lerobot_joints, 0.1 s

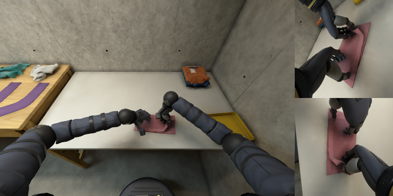R joints 39 23 -54 90 40 -92 -3, 480 -125 31, -29 -45 -85, 56 64 -53, 5, tips 15 36 125, 21 56 126, 4 55 126, -12 49 122, -27 51 109. L joints 48 32 -82 102 31 -51 29, 482 25 22, 7 6 -100, -67 74 0, 50, tips 15 -14 124, 21 -79 125, 4 -79 125, -12 -80 121, -28 -82 109. Torso joints 740. Base. Head 0 49. Camera 129 0 668, 66 0 -75, 0 -100 0
{"right_j1.pos": 39.1, "right_j2.pos": 22.5, "right_j3.pos": -53.7, "right_j4.pos": 89.8, "right_j5.pos": 40.3, "right_j6.pos": -92.5, "right_j7.pos": -2.8, "right_grip.pos": 5, "right_thumb_x.pos": 15.2, "right_thumb_y.pos": 36.1, "right_thumb_z.pos": 124.8, "right_index_x.pos": 21.3, "right_index_y.pos": 56.0, "right_index_z.pos": 126.0, "right_middle_x.pos": 4.4, "right_middle_y.pos": 55.3, "right_middle_z.pos": 125.6, "right_ring_x.pos": -12.4, "right_ring_y.pos": 49.1, "right_ring_z.pos": 122.0, "right_little_x.pos": -27.1, "right_little_y.pos": 51.3, "right_little_z.pos": 109.5, "left_j1.pos": 48.1, "left_j2.pos": 31.8, "left_j3.pos": -81.7, "left_j4.pos": 101.5, "left_j5.pos": 30.8, "left_j6.pos": -51.1, "left_j7.pos": 28.9, "left_grip.pos": 52, "left_thumb_x.pos": 15.1, "left_thumb_y.pos": -14.2, "left_thumb_z.pos": 124.3, "left_index_x.pos": 21.0, "left_index_y.pos": -79.0, "left_index_z.pos": 125.3, "left_middle_x.pos": 4.0, "left_middle_y.pos": -79.4, "left_middle_z.pos": 125.1, "left_ring_x.pos": -12.3, "left_ring_y.pos": -79.7, "left_ring_z.pos": 121.4, "left_little_x.pos": -27.7, "left_little_y.pos": -81.5, "left_little_z.pos": 109.3, "t1.pos": 739.6, "forward.pos": 0.0, "left.pos": 0.0, "turn_left.pos": 0.0, "pan.pos": 0.0, "tilt.pos": 48.7}

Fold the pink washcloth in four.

{"right_j1.pos": 39.1, "right_j2.pos": 22.5, "right_j3.pos": -53.7, "right_j4.pos": 89.6, "right_j5.pos": 40.4, "right_j6.pos": -92.4, "right_j7.pos": -2.9, "right_grip.pos": 1, "right_thumb_x.pos": 15.2, "right_thumb_y.pos": 39.2, "right_thumb_z.pos": 124.1, "right_index_x.pos": 21.2, "right_index_y.pos": 54.8, "right_index_z.pos": 125.7, "right_middle_x.pos": 4.4, "right_middle_y.pos": 54.7, "right_middle_z.pos": 125.4, "right_ring_x.pos": -12.4, "right_ring_y.pos": 49.0, "right_ring_z.pos": 122.0, "right_little_x.pos": -27.0, "right_little_y.pos": 51.2, "right_little_z.pos": 109.5, "left_j1.pos": 47.6, "left_j2.pos": 31.4, "left_j3.pos": -81.8, "left_j4.pos": 100.6, "left_j5.pos": 30.4, "left_j6.pos": -50.5, "left_j7.pos": 28.8, "left_grip.pos": 52, "left_thumb_x.pos": 15.3, "left_thumb_y.pos": -14.0, "left_thumb_z.pos": 124.3, "left_index_x.pos": 21.0, "left_index_y.pos": -79.3, "left_index_z.pos": 125.4, "left_middle_x.pos": 4.0, "left_middle_y.pos": -80.0, "left_middle_z.pos": 125.1, "left_ring_x.pos": -12.3, "left_ring_y.pos": -79.9, "left_ring_z.pos": 121.4, "left_little_x.pos": -28.3, "left_little_y.pos": -81.7, "left_little_z.pos": 109.3, "t1.pos": 739.6, "forward.pos": 0.0, "left.pos": 0.0, "turn_left.pos": 0.0, "pan.pos": 0.0, "tilt.pos": 48.7}
